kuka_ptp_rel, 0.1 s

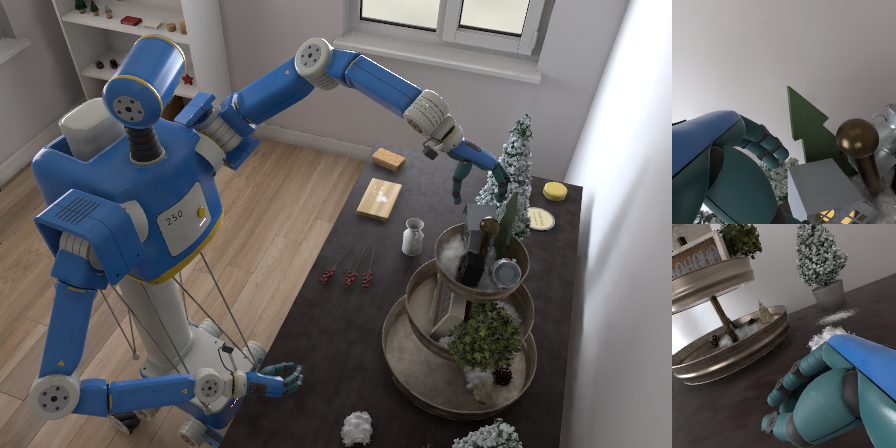R joints 5 51 -45 110 -6 -6 118, 477 -85 57, 14 89 -42, 99 -13 4, 8, tips 15 35 125, 21 58 126, 4 58 125. L joints 125 55 -118 64 103 -54 63, 766 248 506, 22 -17 -96, -88 -46 -12, 72, tips 15 -3 124, 21 -90 126, 4 -90 125. Torso joints 617. Base. Camera 947 -715 1349, -34 62 -71, 87 49 0

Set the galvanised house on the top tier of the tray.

R: PTP_REL {A1 -0.06, A2 0.12, A3 0.06, A4 0.22, A5 0.02, A6 -0.09, A7 0.02}
R: GRIP(8.1)
L: PTP_REL {A1 3.33, A2 2.37, A3 -1.74, A4 4.75, A5 -0.38, A6 -0.46, A7 1.97}
L: GRIP(72.1)
SET_torso({t1 -0.8})
